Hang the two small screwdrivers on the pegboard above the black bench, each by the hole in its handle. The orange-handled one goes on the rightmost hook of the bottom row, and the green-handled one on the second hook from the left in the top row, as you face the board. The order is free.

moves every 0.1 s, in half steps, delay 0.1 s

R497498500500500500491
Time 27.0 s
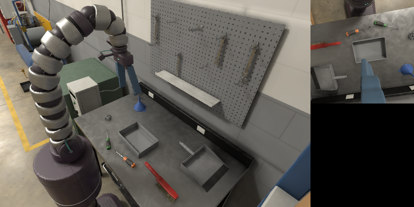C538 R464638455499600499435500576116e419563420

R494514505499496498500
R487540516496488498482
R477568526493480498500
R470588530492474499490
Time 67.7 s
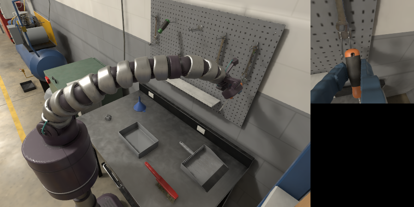C538 R615640451571559538556484419031e499587411

R500502503
R500504503500502500500
R500504503
R498504504
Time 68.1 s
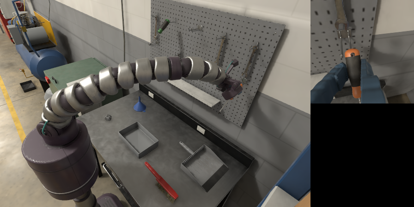C538 R616642452572558538556484418031e500588412

R494496499
hold
hold
hold
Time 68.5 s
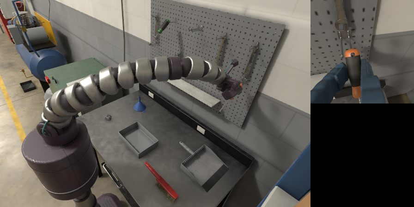C538 R616642452572558538556484418031e500588412

hold
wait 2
R496498501500500497500
R496500501502500496500
R497500503503498497500
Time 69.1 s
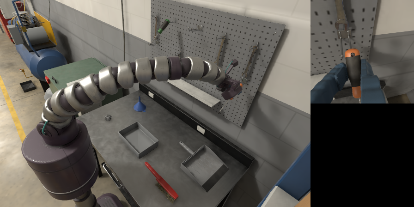C538 R616642452574556537555483418031e499588412

R497502503
R498504504502500499500
R496496501500500500500
hold
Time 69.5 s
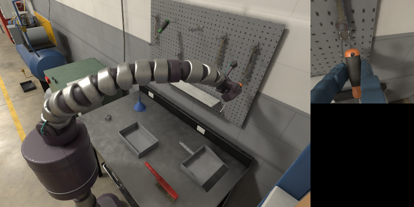C538 R616642452574554540555484418031e500590410

hold
R494496502
hold
hold
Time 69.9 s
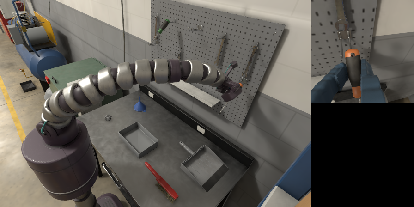C538 R616642452573555540556485418031e499589411

R494496499500502497510
R496496498500502497518
R496496495
R498494491500498500511
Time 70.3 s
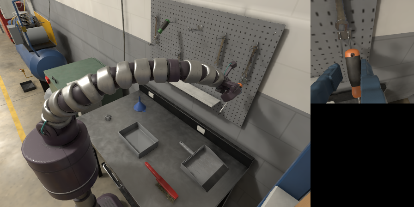C538 R616642452574554539555484418049e499589411

R484484487
R465474482
R448464478
R442460473
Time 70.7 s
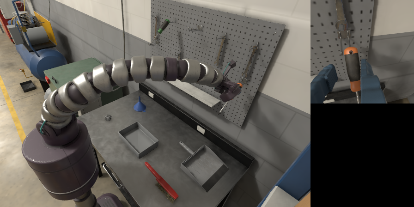C538 R611638448575554540555484418055e493583410

R439464467
R441466468
R444472473
R452478480
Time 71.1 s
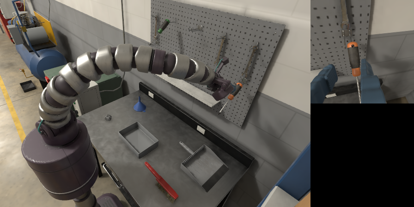C538 R599631440575553539555484418055e482573411

R463480486
R471486487
R482492494
Re498508501
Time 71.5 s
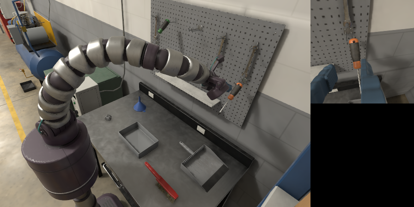C538 R594629438574554539555484418055e478569411

hold
hold
R494494499
R494496499
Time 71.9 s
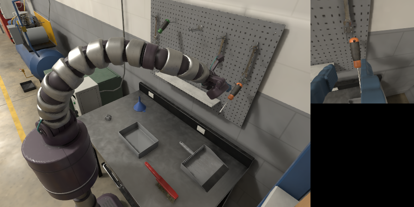C538 R594628438574555539555484418055e478570412

hold
hold
hold
hold
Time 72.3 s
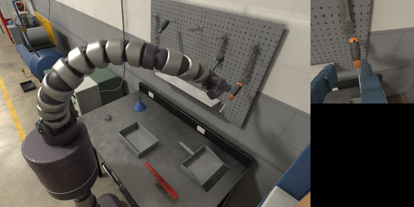C538 R594629438574554539555484418055e477570411

hold
hold
hold
hold
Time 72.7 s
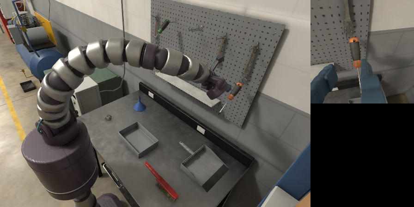C538 R594629438574555539555484418055e477570411

hold
hold
hold
hold
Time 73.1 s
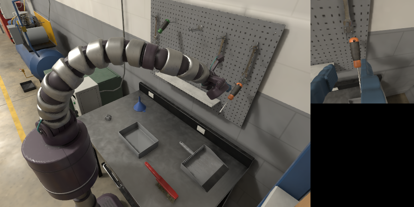C538 R594629438574555539555484418055e477570411

done
